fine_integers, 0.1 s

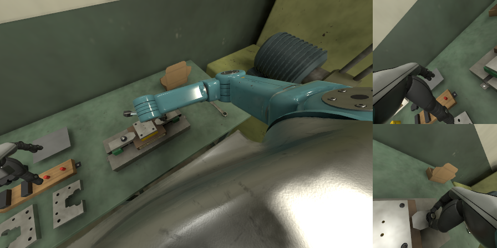R 432 -131 954, 1 0 -100, 69 -73 1, 7, tips 7 31 124, 17 62 125, 7 45 63. L 424 294 1051, 0 0 -100, -100 0 0, 96, tips 15 12 123, 21 -106 124, 4 -106 125. Base. Head -34 59. Camera 96 -37 1441, 42 -28 -86, -55 -83 0
43160,-13150,95434,29170,11607,171,713,699,3129,12361,1670,6231,12549,660,4451,6314,42368,29431,105120,22215,-22214,3,9600,1515,1197,12310,2121,-10566,12424,411,-10619,12530,0,0,0,-5873,10355

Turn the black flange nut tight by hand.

43160,-13156,95436,29192,11573,156,1290,1050,2479,12360,1669,6882,12550,658,4404,6563,42374,29427,105117,22215,-22214,1,9600,1513,1197,12310,2122,-10566,12424,411,-10620,12530,3,-3,0,-5870,10354
